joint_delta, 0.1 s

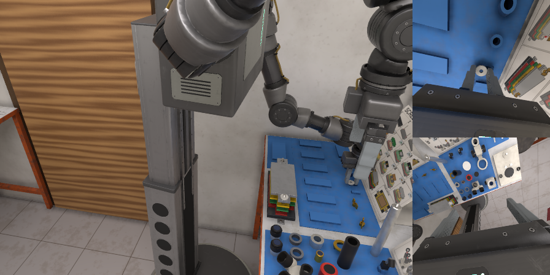R joints 133 34 -123 138 -60 19 -171, 380 -240 481, 0 0 -100, 0 -100 0, 110. L joints 17 0 5 67 11 -84 83, 511 303 25, 0 0 -100, 99 16 0, 25. Torso joints 929. Base. Camera 267 -738 775, -28 80 -53, 94 34 1

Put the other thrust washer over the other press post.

R501500501502500500502500 L459504484595513444501491 B500500500
